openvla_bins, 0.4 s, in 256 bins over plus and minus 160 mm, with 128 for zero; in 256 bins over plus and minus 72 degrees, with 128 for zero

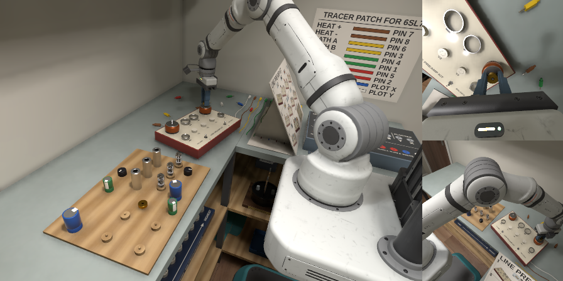R -27 -172 1119, -6 85 52, -42 -49 76, 23. Base. Camera 537, 6 -85 -52

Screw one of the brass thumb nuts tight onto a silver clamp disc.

128 127 130 122 200 172 31 128 128 128
